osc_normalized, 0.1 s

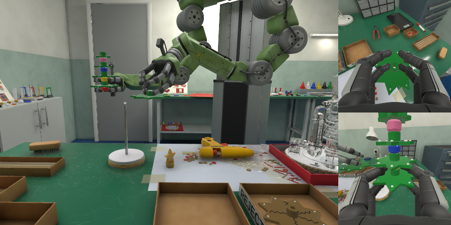R 574 -173 232, 67 74 0, 74 -67 0, 18, tips 19 -16 146, 18 18 146, -18 17 146, -18 -16 146. L 539 36 234, 80 16 -58, 20 -98 0, 13, tips 18 15 147, 18 -14 147, -18 -16 147, -18 16 147. Base. Camera 936 532 270, -69 -70 -18, -72 70 1

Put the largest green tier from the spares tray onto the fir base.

[0.000, 0.000, 0.000, 0.000, 0.000, 0.000, 0.95, 0.000, 0.000, 0.000, 0.000, 0.000, 0.000, 0.000, 0.000, 0.000, 0.000, 0.000, 0.000, -0.030, -0.075, 0.003, 0.004, -0.003, -0.008, 0.80, 0.000, 0.000, 0.000, 0.000, 0.000, 0.000, 0.000, 0.007, -0.001, 0.000, -0.006, -0.003, 0.000, 0.000, 0.000]
